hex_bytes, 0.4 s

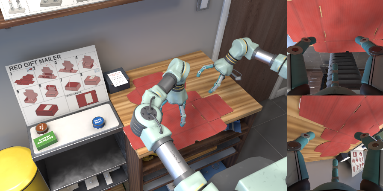R 321 865 991, -52 85 -8, -75 -49 -44, 112, tips 0 -66 147, 55 31 147, -55 32 147. L 135 866 780, 2 100 -9, 62 6 78, 111, tips 0 65 147, 54 -31 147, -54 -31 147. Base. Camera 981, -1 69 72, 100 1 0

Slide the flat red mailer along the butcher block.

7DF7C685C8008008006C280087F7FF7667A17FD89A7A17FD97C7AB80A8577012DA6CD80078180176F855800892852800800800800
